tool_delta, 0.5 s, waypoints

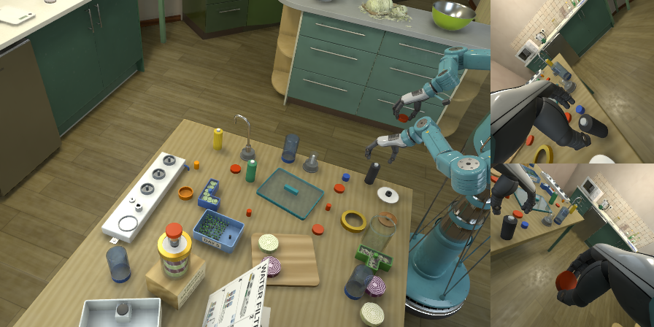R 765 951 1344, 0 100 0, -98 0 18, 35, tips 15 18 125, 21 69 125, 4 68 125. L 629 1008 1135, 0 100 0, 95 0 -31, 67, tips 15 -6 124, 21 -88 126, 4 -88 125. Base. Camera 1146, 6 69 72, 100 -9 0

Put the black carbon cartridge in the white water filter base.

R500500500500500500485t502521496i499487497m500494498 L498500543499499500484t500493500i500509500m500510500
